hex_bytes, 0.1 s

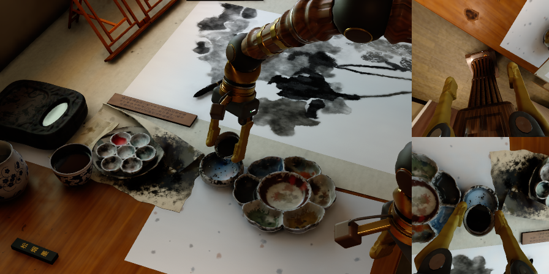R -23 970 990, -23 95 -22, -73 -1 69, 54. L 203 747 500, 0 100 0, -33 0 94, 100. Camera 1038, -4 69 72, 100 6 0

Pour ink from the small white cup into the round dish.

80680580580C7848038F9800800800800800800000
